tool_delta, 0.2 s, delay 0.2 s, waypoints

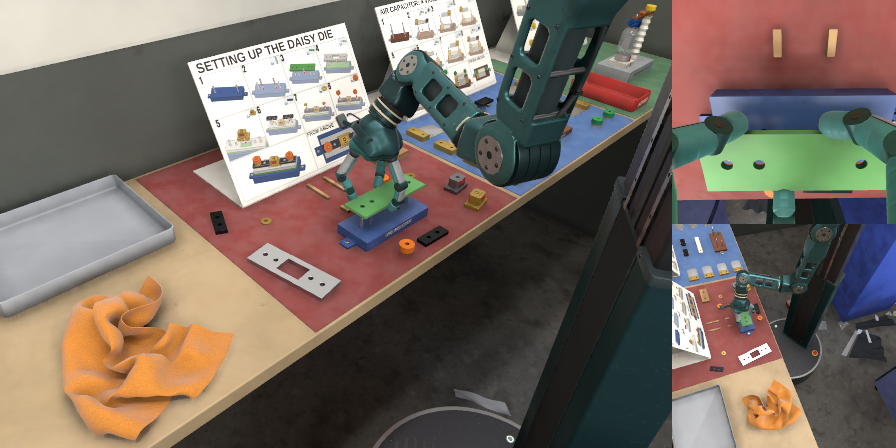R 89 581 889, 2 100 0, 97 -2 23, 67, tips 0 -39 151, 33 19 151, -42 24 152. Base. Camera 656, 2 59 80, 100 -3 0

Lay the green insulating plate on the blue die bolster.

R499499504501500500486t500506499i490494497m518490497 B501500500
